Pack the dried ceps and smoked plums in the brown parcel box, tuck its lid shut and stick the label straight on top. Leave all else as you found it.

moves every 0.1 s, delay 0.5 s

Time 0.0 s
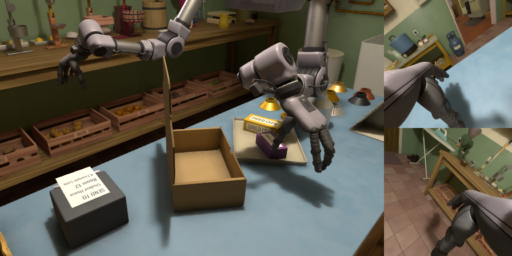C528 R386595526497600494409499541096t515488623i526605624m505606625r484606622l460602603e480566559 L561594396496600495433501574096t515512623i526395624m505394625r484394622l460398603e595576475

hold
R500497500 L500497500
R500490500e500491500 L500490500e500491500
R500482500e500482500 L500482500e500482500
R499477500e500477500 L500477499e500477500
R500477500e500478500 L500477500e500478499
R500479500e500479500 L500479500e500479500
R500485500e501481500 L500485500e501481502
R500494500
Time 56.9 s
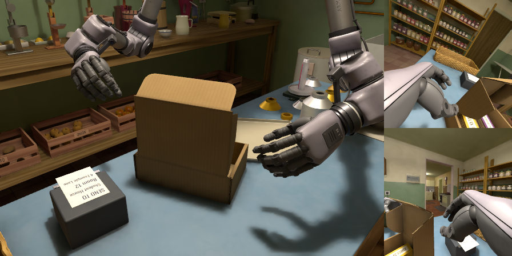C528 R455559415561564452492445417019t515530624i522564626m505564626r488565621l468565610e452558534 L536576377426551544548495588046t515484625i523423626m505423625r486422621l466422610e611559455

R520489498479489520500t500499501i500501500m500501500 L497503498510506497500
R524494496479489521500 L497503498510506496500
R526498495479489521500i500502501 L497503498509506496500
R527499494480489521500 L497503498508506497500
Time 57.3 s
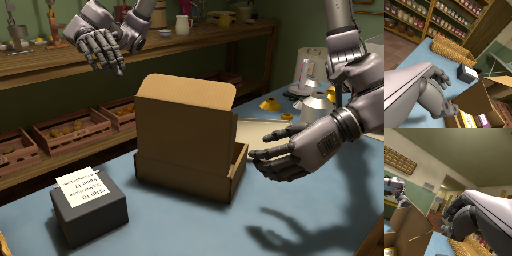C528 R458547417548565441525425438016t515531624i522562625m505562626r488563621l468564609e445554536 L534577376434547559556479580046t515484625i523423626m505423625r486422621l466422610e605557447

R527499494480490521500 L497503498507505497500
R527499493479489521500 L497503498506505497500
R526500494480489520500 L497503499506504498500
R524500494481490520500 L497502499506504498500
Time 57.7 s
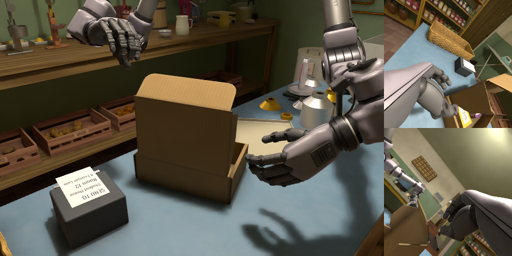C528 R467543415539559429556424468016t515531625i522562625m505562625r488563621l468564609e447556532 L533578376442541571561465571046t515484625i523423626m505423625r486422621l466422610e599554439

R524502493483491518500 L498502499506504498500
R524505491486493514500 L498502499505503498500
R524509490491495509500 L499502499504503498500
R521512490497498504500 L499501500503503498500
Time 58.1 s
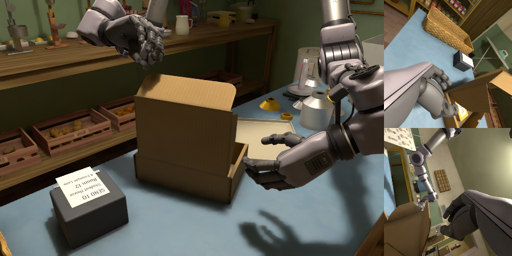C528 R478542412535547419581441500016t515531625i522563626m505562625r488563621l468564609e460561522 L532579376450535579565455561046t515484625i523423626m505423625r486422621l466422610e593551433

R516515495 L498500500502502499500
R510519503
R506519511 L500501500501500500500
R506518516
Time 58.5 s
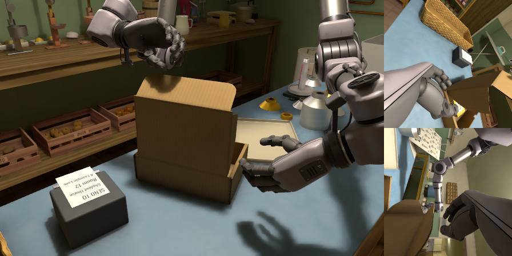C528 R489543408535535413591464522016t515531625i522563626m505562625r488563621l468564609e475564512 L531580375454529584567448554046t515484625i523423626m505423625r486422621l466422610e588547428

R508515519
R509515521
R509515520i500499500
R509514520499499500500
